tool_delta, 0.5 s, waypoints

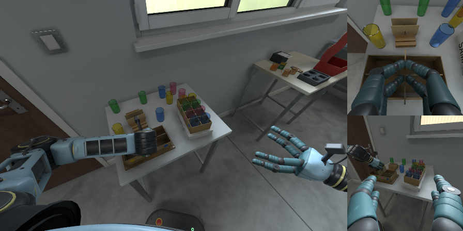R 296 364 195, -69 22 69, 71 2 70, 112, tips 19 -66 131, 19 66 131, -19 66 131, -19 -66 131. L -144 516 325, -27 77 58, 90 -2 44, 0, tips 19 6 130, 19 -7 130, -19 -8 131, -19 8 131. Base. Camera 629, 0 75 66, 100 0 0

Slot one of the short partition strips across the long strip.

R500500500500500500500 L473498534500500500500t500498499i500504499m500505499r500495499 B500500500
